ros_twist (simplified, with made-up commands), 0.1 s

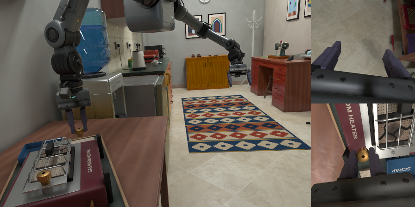R -63 -624 142, 0 0 -100, -78 -62 0, 27. L 444 139 140, 14 -73 -67, -99 -17 -3, 94. Base. Camera 403 -1167 378, -33 91 -25, 94 32 -8

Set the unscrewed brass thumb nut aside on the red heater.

right_twist: {linear: {x: 0.017, y: 0.005, z: -0.110}, angular: {x: 0.00, y: 0.00, z: 0.00}}
right_gripper: {position: 0.017}
left_twist: {linear: {x: 0.000, y: 0.000, z: 0.000}, angular: {x: 0.00, y: 0.00, z: 0.00}}
left_gripper: {position: 0.094}
cmd_vel: {linear: {x: 0.000, y: 0.000}, angular: {z: 0.00}}
